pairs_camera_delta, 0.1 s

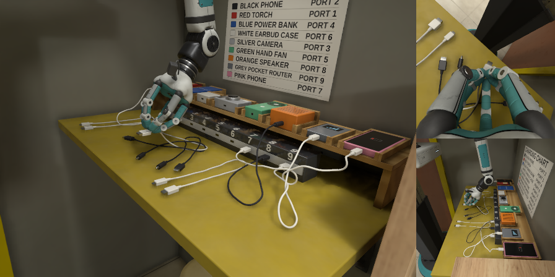R -137 -32 696, -49 85 -18, -53 -13 84, 9, tips 0 -12 146, 10 -3 145, 8 10 145, -6 11 146, -11 -4 146. Base. Camera 300, 5 -94 -34

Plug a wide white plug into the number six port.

position x=+18 y=+22 z=-25 rotation rx=+0.0 ry=-6.3 rz=-2.6 grip=-9 thumb thumb_x=+0 thumb_y=+3 thumb_z=-1 index index_x=-2 index_y=+0 index_z=+0 middle middle_x=-2 middle_y=-2 middle_z=-1 ring ring_x=+1 ring_y=-4 ring_z=-2 little little_x=+4 little_y=+2 little_z=-2 | base forward=+0 left=+0 turn_left=+0.0
